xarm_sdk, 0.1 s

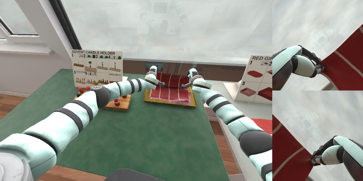R 783 -166 143, 66 6 -75, 75 6 66, 0, tips 12 37 105, 18 40 105, 4 43 106. L 766 70 142, 66 5 -75, -75 -6 -66, 0, tips 17 -39 102, 19 -47 106, 4 -38 101. Base. Head 15 38. Camera 156 22 587, 66 21 -72, 26 -97 -4
right.set_servo_cartesian([782.8, -165.8, 142.6, 138.5, -0.1, 94.8])
right.set_gripper_position(0)
right.move_thumb(11.8, 36.7, 105.2)
right.move_index(18.5, 40.1, 104.9)
right.move_middle(4.2, 42.7, 105.6)
left.set_servo_cartesian([765.9, 69.8, 142.0, -138.7, 0.0, -85.3])
left.set_gripper_position(0)
left.move_thumb(17.2, -39.4, 102.2)
left.move_index(19.4, -47.4, 106.1)
left.move_middle(3.5, -37.9, 101.3)
base.move(0.0, 0.0, 0.0)
head.move(15.1, 37.9)

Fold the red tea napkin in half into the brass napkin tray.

right.set_servo_cartesian([796.9, -164.3, 141.9, 137.5, 0.0, 94.5])
right.move_thumb(16.0, 66.5, 90.3)
right.move_index(15.3, 22.4, 95.6)
right.move_middle(4.2, 32.5, 99.9)
left.set_servo_cartesian([778.7, 71.4, 140.0, -137.5, 0.2, -85.3])
left.set_gripper_position(1)
left.move_thumb(16.1, -57.9, 92.0)
left.move_index(15.7, -27.0, 96.1)
left.move_middle(3.8, -37.2, 100.8)
base.move(0.1, 0.0, 0.0)
head.move(15.2, 37.9)
